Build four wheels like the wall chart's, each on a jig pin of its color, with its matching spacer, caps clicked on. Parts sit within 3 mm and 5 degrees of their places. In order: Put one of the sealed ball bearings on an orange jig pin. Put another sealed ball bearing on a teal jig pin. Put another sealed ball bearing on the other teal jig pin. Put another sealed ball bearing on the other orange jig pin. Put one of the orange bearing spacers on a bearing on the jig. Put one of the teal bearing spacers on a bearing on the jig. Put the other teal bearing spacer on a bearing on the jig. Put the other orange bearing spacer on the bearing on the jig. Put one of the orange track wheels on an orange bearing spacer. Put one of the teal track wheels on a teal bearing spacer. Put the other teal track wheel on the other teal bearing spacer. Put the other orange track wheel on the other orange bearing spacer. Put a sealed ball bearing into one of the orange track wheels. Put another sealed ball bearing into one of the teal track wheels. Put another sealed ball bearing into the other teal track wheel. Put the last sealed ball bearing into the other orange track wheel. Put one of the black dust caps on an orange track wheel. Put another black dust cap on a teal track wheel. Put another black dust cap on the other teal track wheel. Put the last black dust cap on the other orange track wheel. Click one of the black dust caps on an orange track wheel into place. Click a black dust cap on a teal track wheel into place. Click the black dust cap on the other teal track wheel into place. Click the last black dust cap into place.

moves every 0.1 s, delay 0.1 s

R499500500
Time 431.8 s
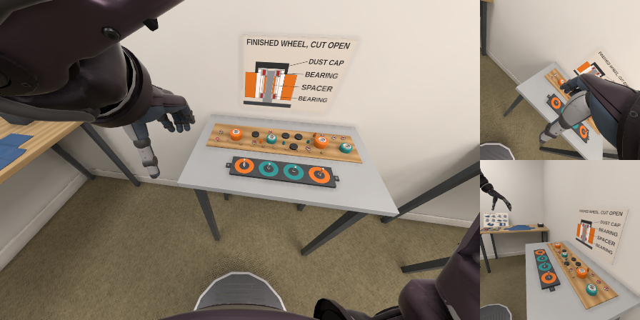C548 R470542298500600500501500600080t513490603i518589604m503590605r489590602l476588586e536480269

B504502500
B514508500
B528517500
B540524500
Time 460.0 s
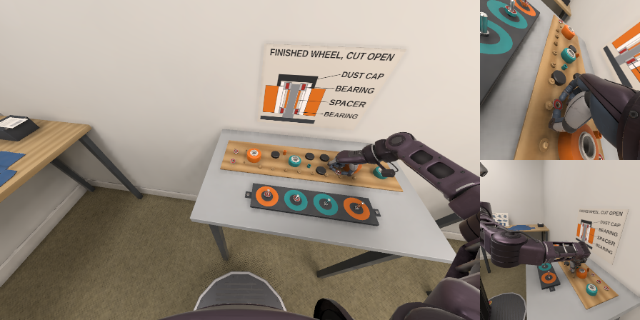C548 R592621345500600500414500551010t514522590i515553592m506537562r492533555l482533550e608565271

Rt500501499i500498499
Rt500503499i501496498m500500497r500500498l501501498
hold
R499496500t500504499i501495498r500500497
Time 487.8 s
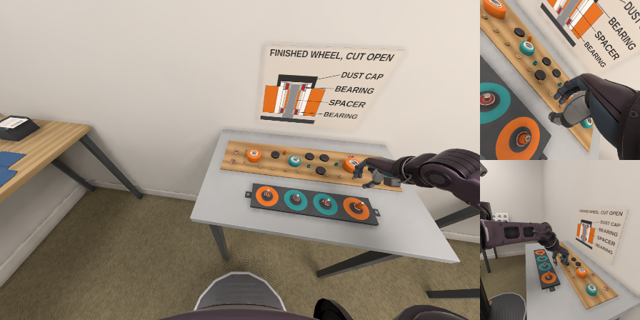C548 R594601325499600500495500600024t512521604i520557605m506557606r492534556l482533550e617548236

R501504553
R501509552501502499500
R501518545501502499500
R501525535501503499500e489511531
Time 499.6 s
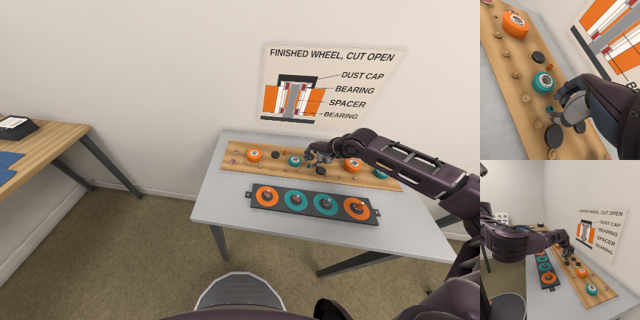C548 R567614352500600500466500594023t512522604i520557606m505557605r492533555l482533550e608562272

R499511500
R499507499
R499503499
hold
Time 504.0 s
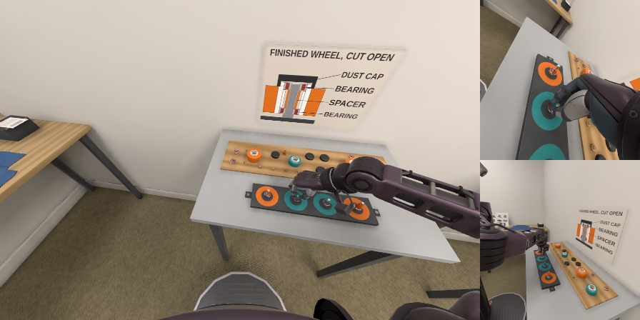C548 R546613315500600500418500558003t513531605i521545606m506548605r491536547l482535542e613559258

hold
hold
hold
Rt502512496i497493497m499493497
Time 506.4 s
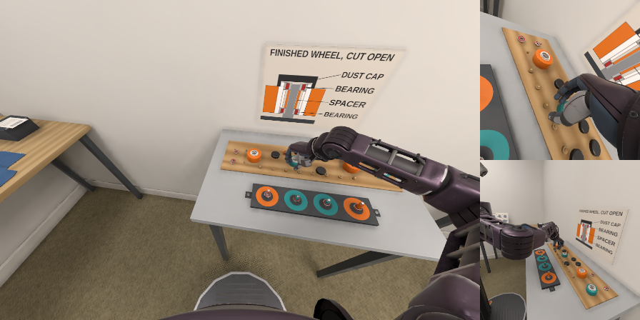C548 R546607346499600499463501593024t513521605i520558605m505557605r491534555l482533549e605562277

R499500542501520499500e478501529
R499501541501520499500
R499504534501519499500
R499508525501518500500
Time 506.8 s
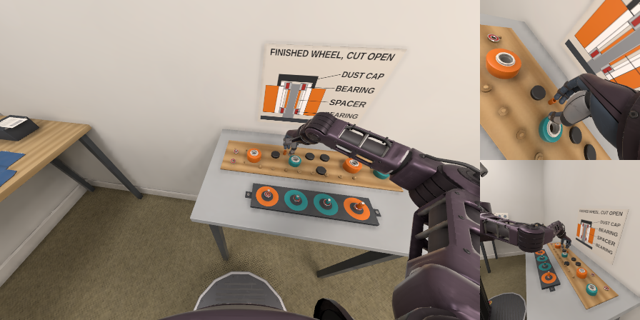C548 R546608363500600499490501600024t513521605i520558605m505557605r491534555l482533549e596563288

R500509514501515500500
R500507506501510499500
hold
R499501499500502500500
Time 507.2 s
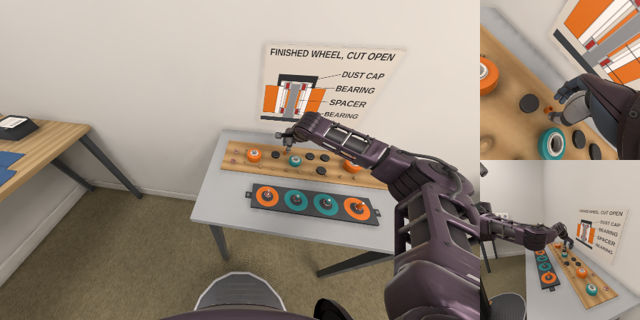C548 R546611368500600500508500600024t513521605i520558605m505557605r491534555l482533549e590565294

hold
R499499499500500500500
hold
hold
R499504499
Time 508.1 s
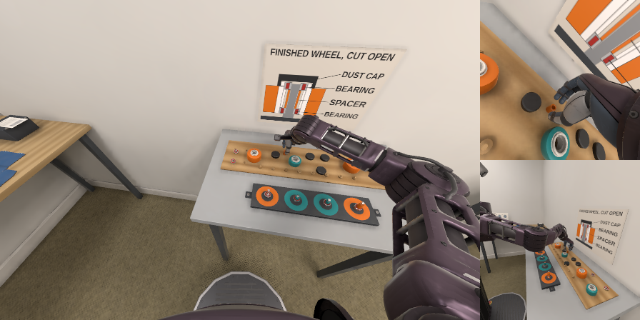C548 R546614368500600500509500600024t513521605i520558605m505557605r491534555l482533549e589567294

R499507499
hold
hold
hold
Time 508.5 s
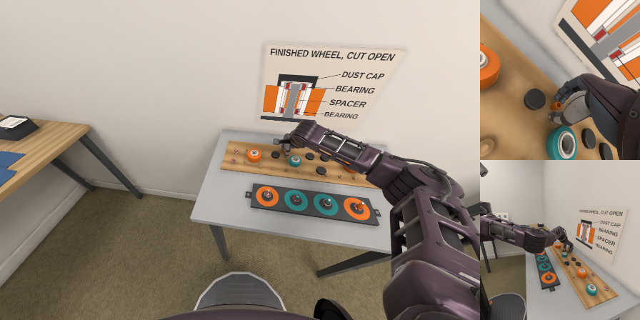C548 R546617368500600500509500600024t513521605i520558605m505557605r491534555l482533549e589569293

Rt500506500i500495500m500495500
hold
Rt500506500i500495500m500495500
Rt500506500i500495500m500495500
Rt500506500i500495500m500495500
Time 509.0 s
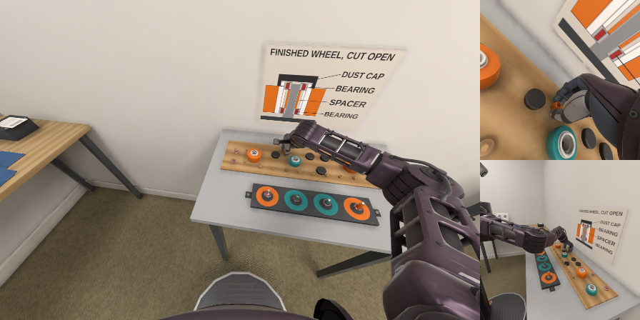C548 R546617368500600500509500600013t513527605i520553605m505553605r491534555l482533549e589569293

Rt500506500i500495500m500495500
Rt500503499i500499500m500499500
Rt501508497i499497498m500497498
Rt501514495i499494498m499495497r500500498l501500498
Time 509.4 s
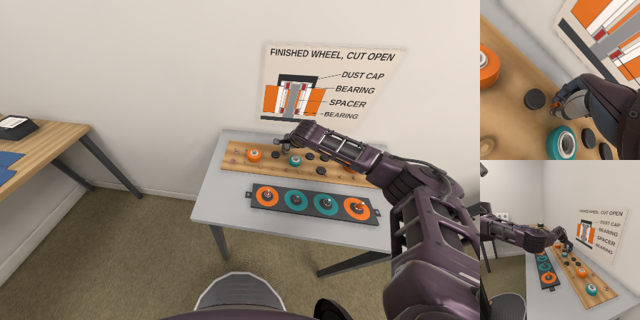C548 R546617368500600500509500600007t513530606i520550606m506549606r491534555l482533549e589569293

Rt502517493i499492497m499493496
R499496499t501516494r500500498
R499491499500499500500i498491497m500493497r500500498l500500498
R498482496500494500500t501514495r500500498
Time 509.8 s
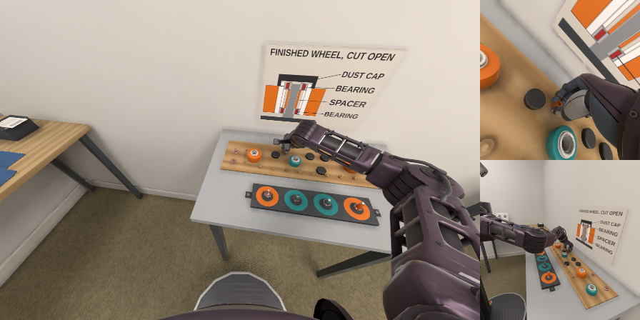C548 R546617368500600500509500600004t513533604i521550606m505549605r491534553l482533548e589569293

R495474491500487499500r500500498l500500498
R490472482500482500500
R486476471500481500500r500500498l500501498
R483482464500480500500e517489485
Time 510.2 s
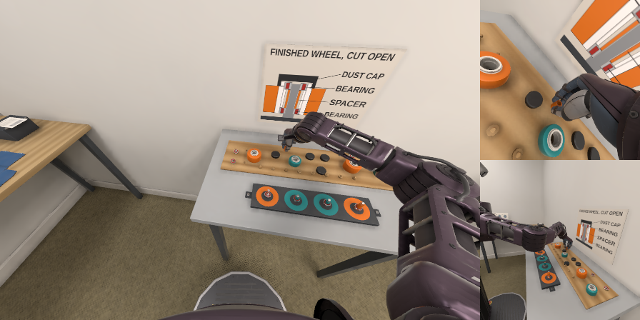C548 R544608365500600500494500600004t513532604i520549606m505548605r492534551l482533546e592565291

R481489461500480500500e515492485
R480494459500480500500r500501498l500501498e514495485
R480498459499481500500
R479499459499480500500
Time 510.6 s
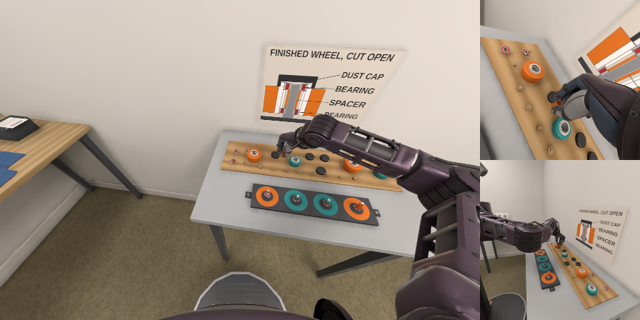C548 R537603350500600501466499594004t513532604i520549606m505548605r492534549l482535544e599562286

R479499459499480500500
R480500459499480500500r500501499
R480500459499480501500
R481501462499480501500
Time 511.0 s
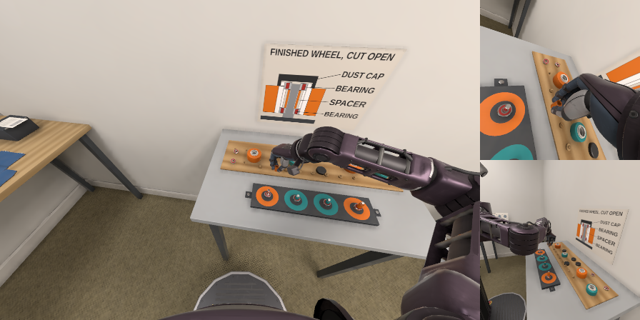C548 R530602333501600500442500581004t513532604i520549606m505548605r492535548l482535543e602561281

R483503467499480500500
R487505476500483500500
R492505487500488500500
R497504495499493500500
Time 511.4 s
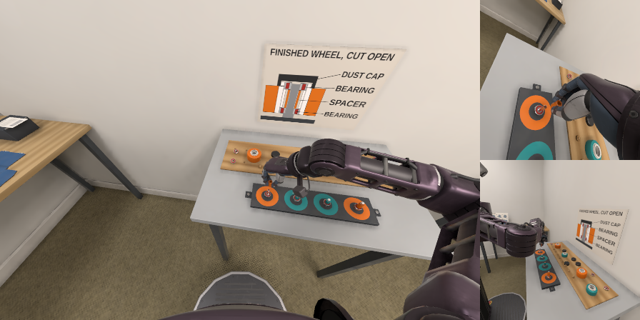C548 R523604320500600501422500562004t513532604i520549606m505548605r492536547l482535542e603562280

hold
Rt502513495i498490496
hold
hold
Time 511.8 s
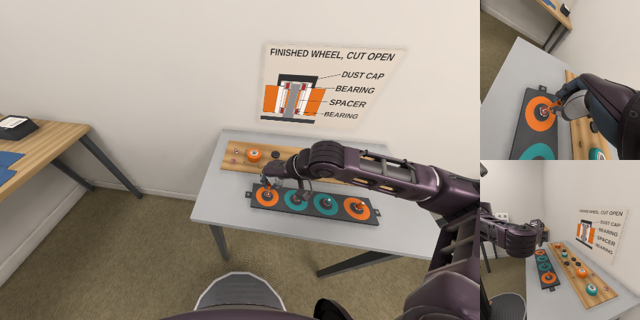C548 R523605319500600500418500557004t513532604i521549606m505548605r492536547l482535542e603562279

hold
R500502499
R500505498
R500507498
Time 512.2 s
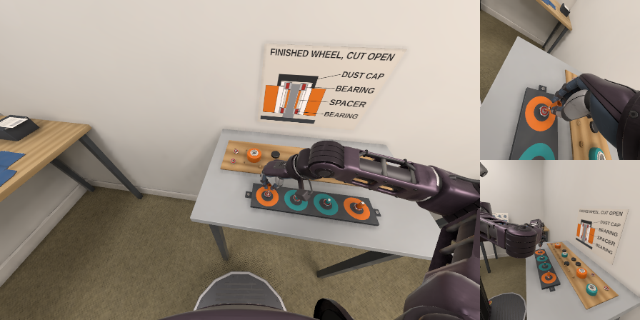C548 R523605319500600500418500558004t513532604i521549605m505548605r492536547l482535542e603562279

R499507499
R499509500
R499512499e501503498
R499513499e501503498
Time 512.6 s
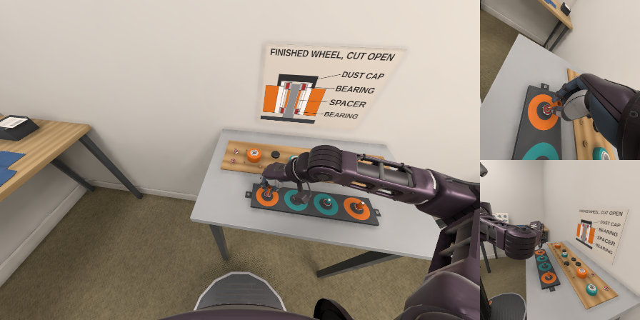C548 R523608318500600500418500558004t513532604i521549605m505548605r492536547l482535542e603564279

R499512499e501504498
R499508499e500503499
hold
hold
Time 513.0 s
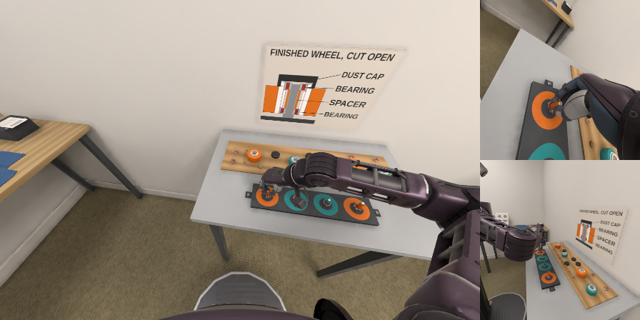C548 R523613318500600500418500558004t513532604i521549605m505548605r492536547l482535542e603565278

hold
Rt501507498i498495499m500497499
Rt501500500i500499500m500499500
Rt500498500i500502500m500502500
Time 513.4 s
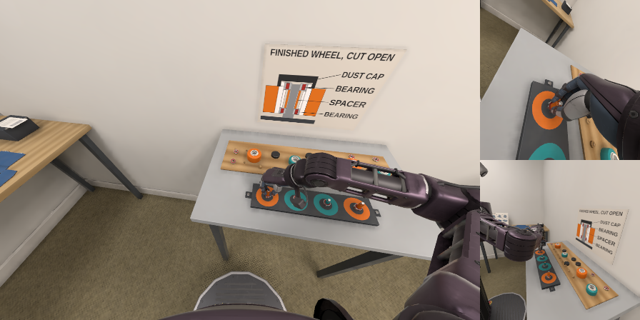C548 R523613318500600500418500558004t513532604i521549605m505548605r492536547l482535542e603565278

Rt500496500i500504500m500504500
Rt500489499i501510499m500511499r500500501l500500501
Rt500478499i500522499m500524499r500499504l500498504
Rt500471500i499528500m500529500r500499503l500499503
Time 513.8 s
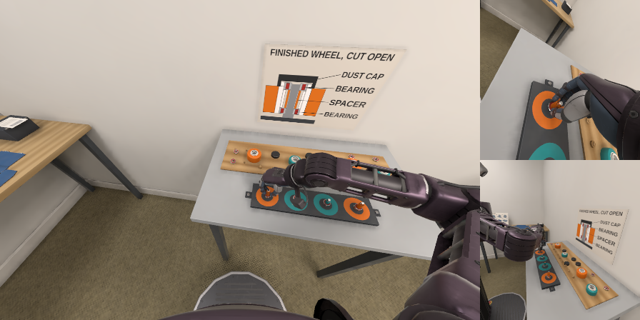C548 R523613318500600500418500558015t513526605i521554606m505554605r492536547l482535543e603565278

Ri498520500m500520500r500499505l501499505
Rm500509500r500499504l501499503
Rr500499504l501499503
R499495500r500500502
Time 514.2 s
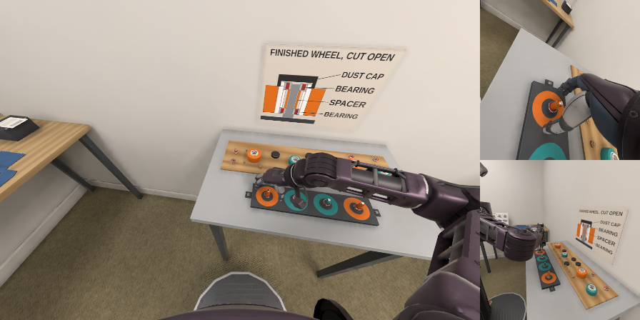C548 R523613318500600500418500558069t513499605i520580605m505581605r492534553l482533548e603565279

R499486500500501500500r500500501l500500501
R509481503500504500500l500500501
R525481509500508500500
R540486515500512500500
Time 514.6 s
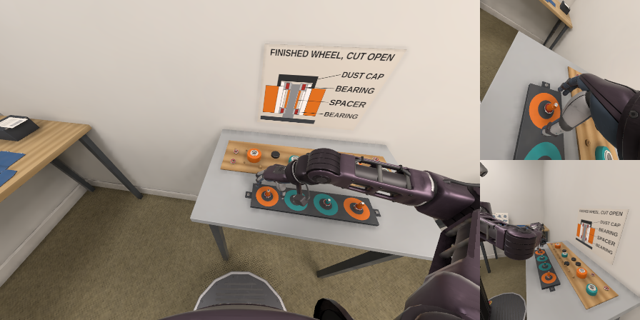C548 R524609319500600500420500559071t513497605i520581605m505581605r492534555l482533550e604563278

R548493518500513500500
R551499519500513500500
R551500519500513500500
R551500519501513499500
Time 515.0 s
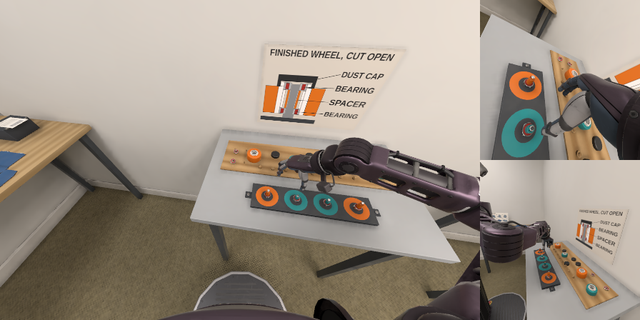C548 R543605326500600499431500572071t513497605i520581605m505581605r492534555l482533550e610559267

R552500519501513499500
R551500519500513499500
R551499520500513500500
R551499520500513500500
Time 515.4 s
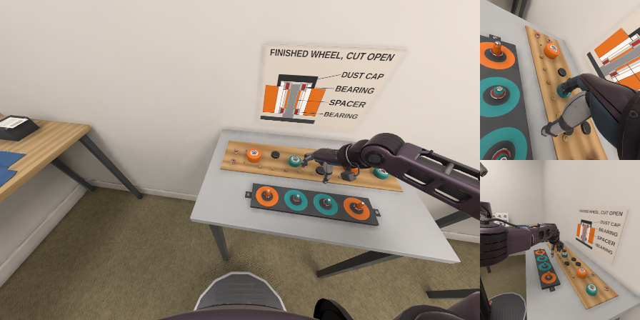C548 R564605334500600500446500584071t513497605i520581605m505581605r492534555l482533550e613556259

R551500519500513499500
R552500519500513499500
R551499519501513499500
R550500519501513499500e499497506
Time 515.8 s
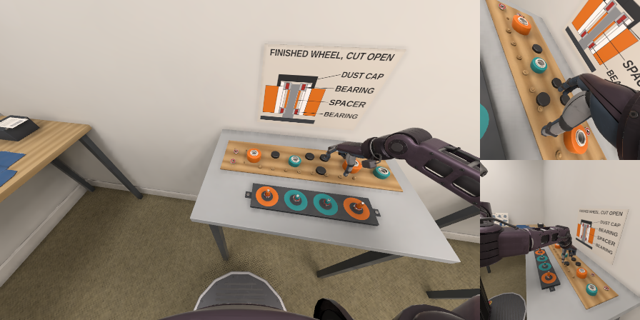C548 R586605342499600499462500592071t513497605i520581605m505581605r492534555l482533550e614556258

R546502517500513499500
R536503514500512499500
R521506508500508499500
R508505504501505499500
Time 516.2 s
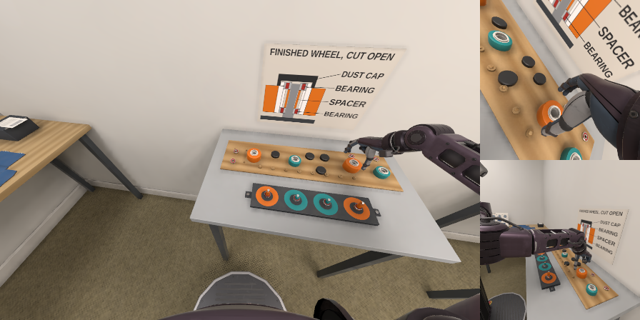C548 R605606349499600499479501598071t513497605i520581605m505581605r492534555l482533550e613556261

R501503501
hold
hold
hold
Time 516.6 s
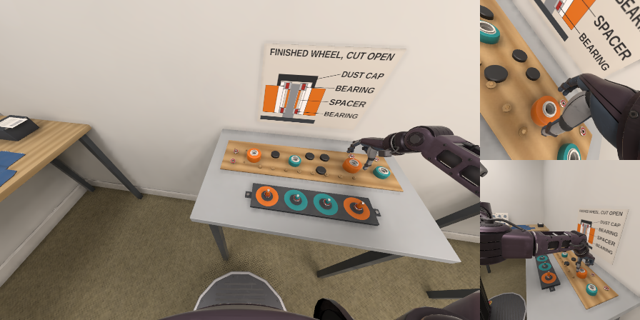C548 R607608350500600500483500599071t513497605i520581605m505581605r492534555l482533550e613556262

hold
R499503499
R498508499
R498515499
R498517499
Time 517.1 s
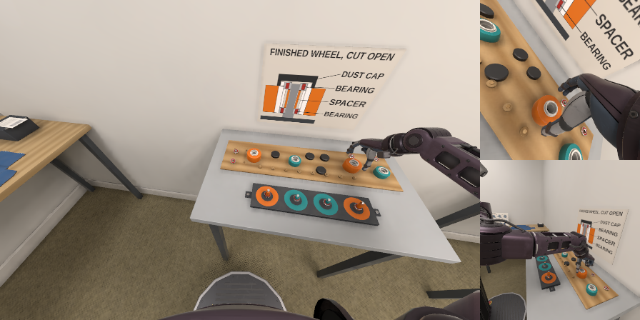C548 R607609350500600500483500599071t513497605i520581605m505581605r492534555l482533550e613557262

R499515500
R499509500
hold
hold
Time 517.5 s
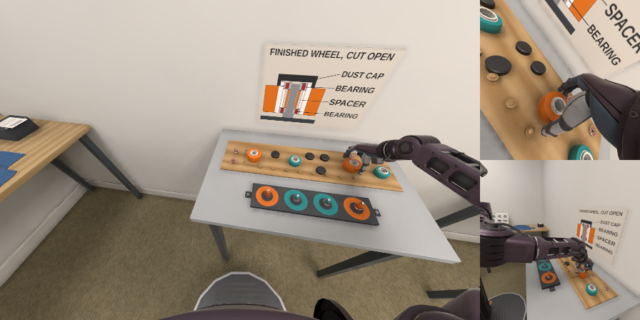C548 R607615350500600500483500599071t513497605i520581605m505581605r492534555l482533550e612558262

hold
Rt500505500i500495500m500495500
hold
Rt500505500i500495500m500495500
Rt500504500i500495500m500495500
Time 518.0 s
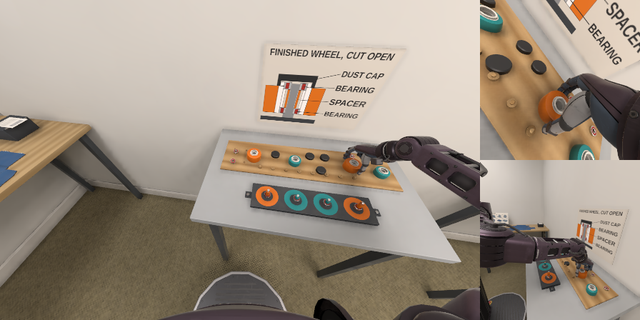C548 R607615350500600500483500599063t513501605i520577605m505577605r492534555l482533550e612558262

Rt500504500i500495500m500495500
Rt500504500i500495500m500495500
Rt500504500i500495500m500495500
Rt500503500i500499500m500499500
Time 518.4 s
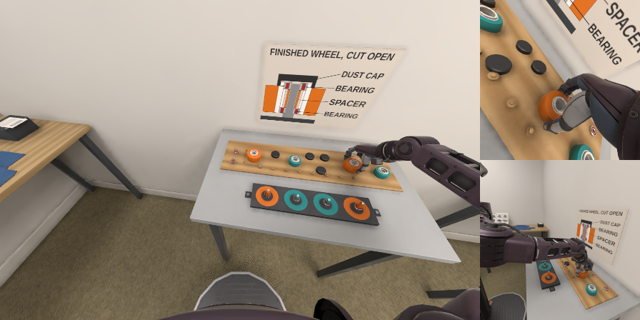C548 R607615350500600500483500599054t513505605i520571605m505571605r492534555l482533550e612558262

Rt500511500i500496500m500496499r500500499l500500499
Rt500518499i500493500m500493499r500500497l500500498
R499495499t501519499i499491500m500492499l501500498
R499485499t501519498i499490499m500490498l501500498
R496474491r500500498l501500498
R491467478r500500498l500500498
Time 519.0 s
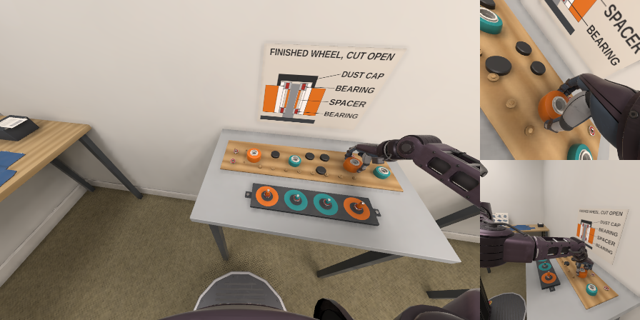C548 R607613350500600500483500599052t513507605i520571606m505571605r492534552l483533548e612558262

R486469463t501519498r500500498l500500498
R482479452
R480488445m500491499r500500498l500500498
R479495443
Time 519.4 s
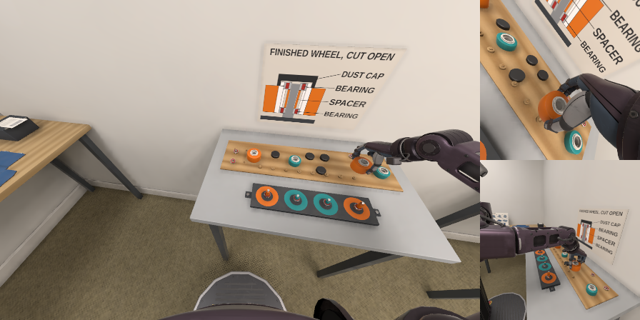C548 R603602337501600501483499599052t513506605i520571605m505571605r492534550l483533545e616552248

R480499446
R480502448r500501499l500501499
R484504459
R490505474
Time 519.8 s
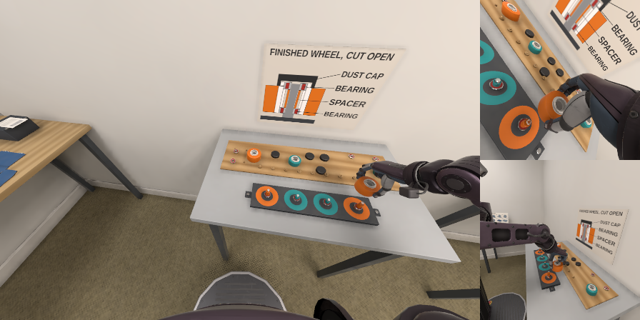C548 R595601315501600501483499599052t513506605i520571605m505571605r492534548l482533544e616546229

R494506488
Rt502519498r499501499l500501499
R499501500499500501500
hold
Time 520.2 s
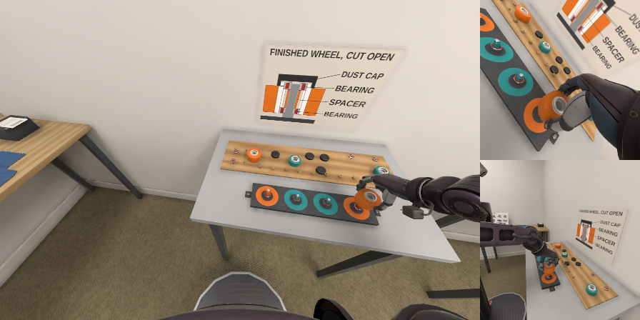C548 R592603308500600501483499599052t513506605i520571605m505571605r492535548l482534543e615543223

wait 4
R499500501
hold
hold
hold
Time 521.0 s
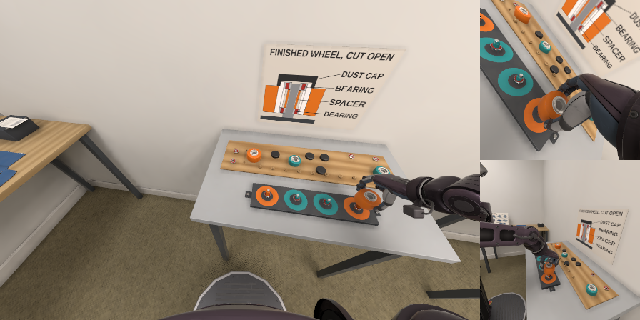C548 R593603308499600500483500599052t514506605i520571605m505571605r491535547l482535543e615544223

R498502500
R498504500
R499505500
R499506500
R499508500
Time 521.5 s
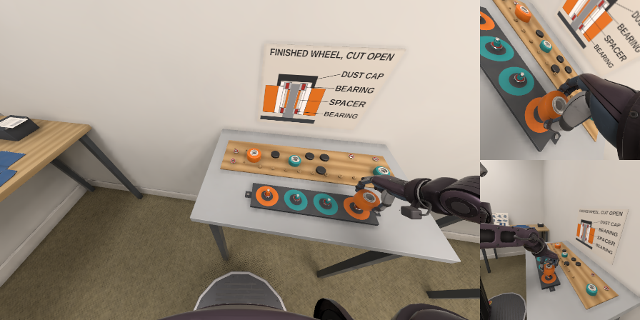C548 R593605308499600500483500599052t514506605i520571605m505571605r491535547l482535543e615544224

R499510500
R499511500
R499512500
R499511501500500499500
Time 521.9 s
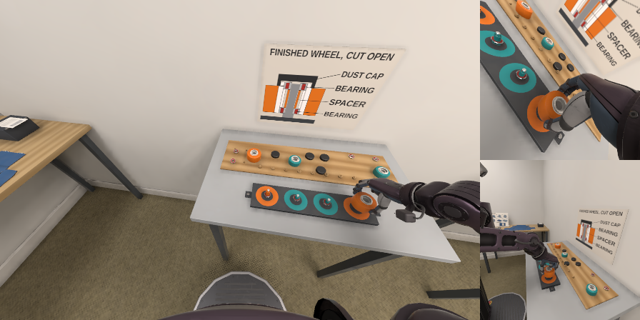C548 R593609308499600500483500599052t514506605i520571605m505571605r491535547l482535543e616544225

R499510500
R498506500t500519498r500501500
hold
hold
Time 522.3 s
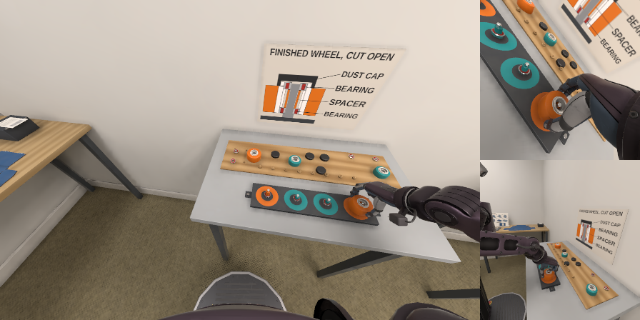C548 R593613308500600500483500599052t514506605i520571605m505571605r491536547l482535543e616545226

R499500500
hold
Rt500510500i499495500m500495500
Rt501500500i500499500m500499500
Rt500498500i500502500m500502500
Rt500496500i500504500m500504500
Rt500495500i500507500m500507500r500500501l500500501
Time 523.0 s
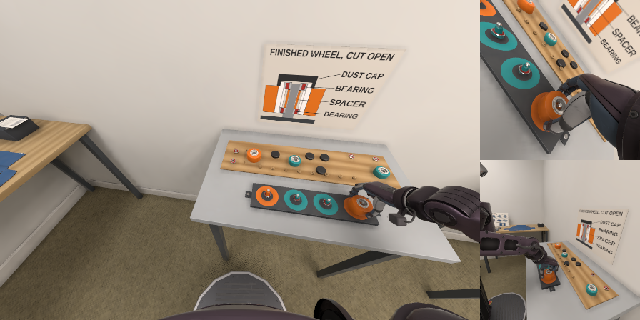C548 R593613308500600500483500599056t513504605i520572605m505572605r491536547l482535542e616545226

Rt500496500r500500503l500499502
Rt500499500i500503500r500499504l500498505
Rm500501500r500498506l500499503
R499495500
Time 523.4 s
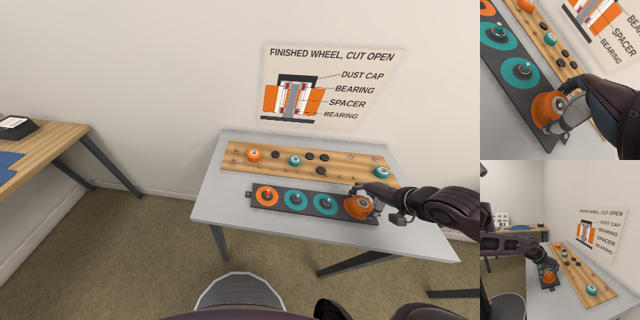C548 R593613308500600500483500599066t513500605i520578605m505578605r491535551l482533546e616545226

R499487501r500499503l501500501
R505481506500502500500
R517479516500506500500r500500501l500500501
R528483526500508500500l500500501
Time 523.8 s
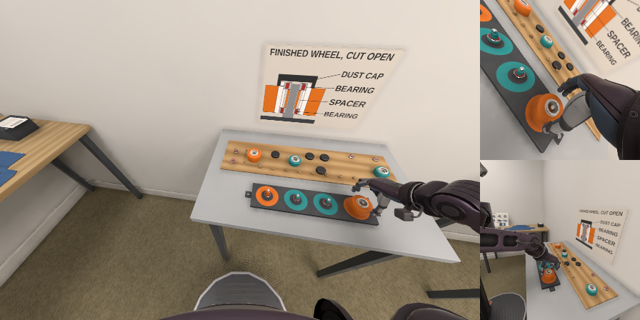C548 R594607310500600500485500599065t513500605i520578605m505578606r492534555l482533547e616544225

R536491534500509500500l500500501
R540497536500509500500l500500501
R540499536500509500500l500500501
R541500537500509499500l500500501
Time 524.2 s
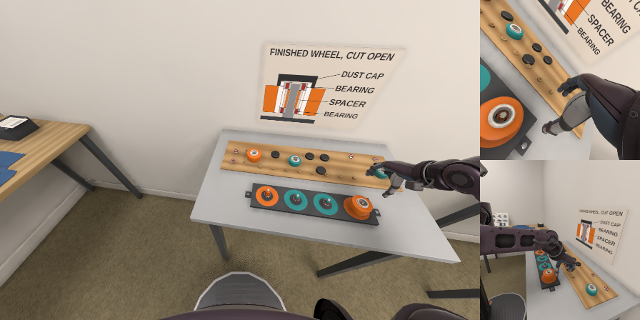C548 R609604323499600499498501600065t513500605i520578605m505578606r492534555l482533549e617547233

R540500537501509499500l501500501
R539503535501510499500
R536507532501510499500e496510535
R527510524500508498500
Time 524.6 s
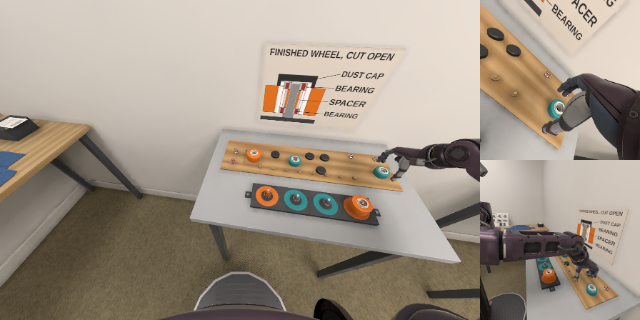C548 R626605338498600500511500599065t513500605i520578605m505578606r492534555l482533549e616552247

R515509514500506498500
R505508504
R501504500
hold
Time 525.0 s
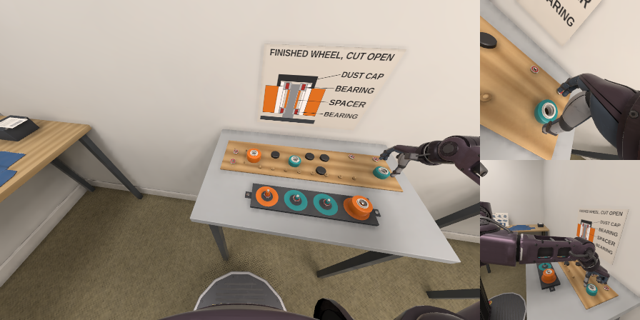C548 R632609343499600499517501598065t513500605i520578605m505578606r492534555l482533550e614555255

hold
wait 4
R499498499
hold
hold
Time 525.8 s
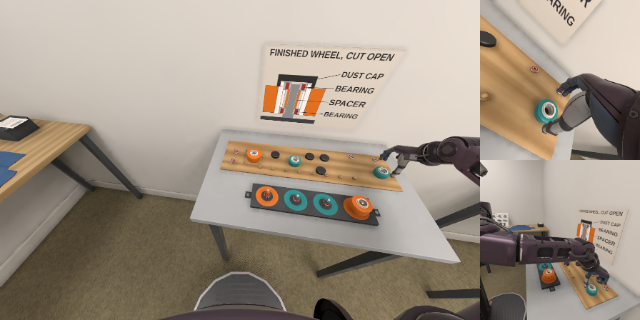C548 R632609343500600500517500598065t513500605i520578605m505578606r492534555l482533550e614555255

hold
R498504500t500502500i500498500m500499500
R498509499t500508501i500495501m500496500r500500499l500500499
R499515499t500503500i500498500m500498500r500499500l500500501
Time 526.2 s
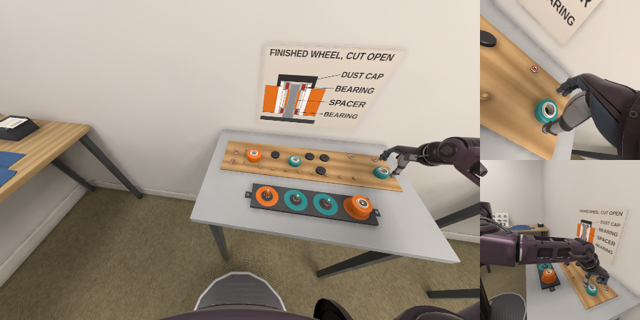C548 R632610343500600500517500598063t513502605i520577605m505578606r492534555l482533549e614555255

R499517499t500509500i500496500m500495499r500500499l500500499
R499514500t499500500i500500499m500498500r500500501l500500501
R499509500t499496500i500502500m500501500
R499504499t500494499
